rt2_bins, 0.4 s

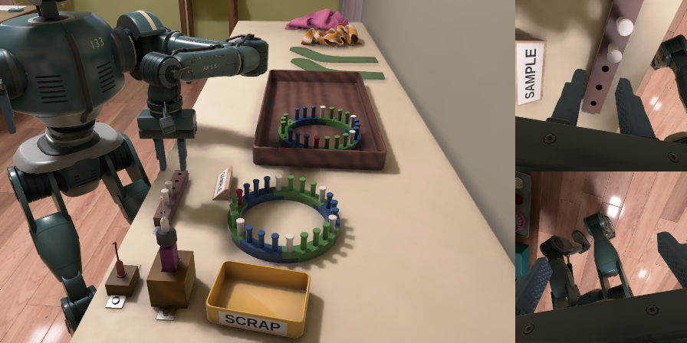R 294 -252 227, 0 0 -100, -28 -96 0, 110. L 412 66 92, 0 1 -100, -66 -75 0, 32. Base. Camera 1136 -317 554, -65 56 -52, 65 76 0

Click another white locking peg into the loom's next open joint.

0 128 128 128 128 128 128 0 129 119 125 127 129 123 180 128 128 128
